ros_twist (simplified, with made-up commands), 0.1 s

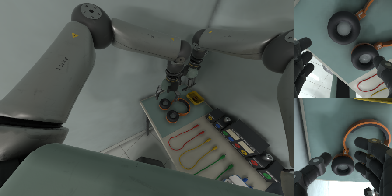R 651 -136 144, -10 10 -99, -66 -75 0, 36, tips 0 -27 145, 23 26 147, 0 26 147, -23 26 147. L 530 -34 139, 0 1 -100, -13 -99 -1, 96, tips 0 58 145, 23 -56 147, 0 -56 147, -23 -55 147. Base. Camera 130 14 625, 60 12 -79, 19 -98 0

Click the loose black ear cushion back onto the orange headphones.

right_twist: {linear: {x: 0.000, y: 0.000, z: 0.000}, angular: {x: 0.00, y: 0.00, z: 0.00}}
right_gripper: {position: 0.036}
right_thumb: {thumb_x: 0.000, thumb_y: 0.000, thumb_z: 0.000}
right_index: {index_x: 0.000, index_y: 0.000, index_z: 0.000}
right_middle: {middle_x: 0.000, middle_y: 0.000, middle_z: 0.000}
right_ring: {ring_x: 0.000, ring_y: 0.000, ring_z: 0.000}
left_twist: {linear: {x: -0.011, y: 0.000, z: 0.030}, angular: {x: 0.00, y: 0.00, z: 0.00}}
left_gripper: {position: 0.096}
left_thumb: {thumb_x: 0.000, thumb_y: 0.000, thumb_z: 0.000}
left_index: {index_x: 0.000, index_y: 0.000, index_z: 0.000}
left_middle: {middle_x: 0.000, middle_y: 0.000, middle_z: 0.000}
left_ring: {ring_x: 0.000, ring_y: 0.000, ring_z: 0.000}
cmd_vel: {linear: {x: 0.000, y: 0.000}, angular: {z: 0.00}}
